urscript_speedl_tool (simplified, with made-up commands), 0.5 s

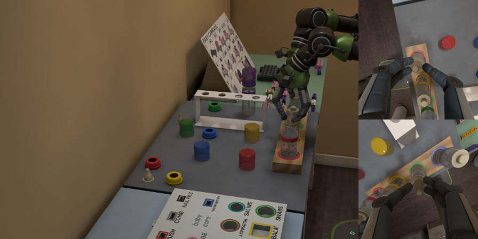R 352 668 1502, 1 100 4, 67 -4 74, 21, tips 0 -20 146, 12 18 147, -12 18 147. L 297 666 1320, -9 97 -24, -85 6 53, 19, tips 0 17 145, 12 -18 146, -12 -20 146. Base. Camera 831, -2 45 89, 100 5 0

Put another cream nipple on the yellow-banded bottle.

right: speedl(in_tool([0.012, 0.011, -0.103, 0.00, 0.02, 0.04]), a=5)
right: rq_move(154)
right: set_thumb([0.000, -0.025, 0.000])
right: set_index([0.000, 0.027, 0.000])
right: set_middle([0.000, 0.027, 0.000])
left: speedl(in_tool([0.022, 0.007, -0.104, 0.00, 0.00, 0.02]), a=5)
left: rq_move(193)
left: set_thumb([0.000, 0.011, 0.000])
left: set_index([0.000, -0.009, 0.000])
left: set_middle([0.000, -0.003, 0.000])
set_base([0.000, 0.000, 0.000])
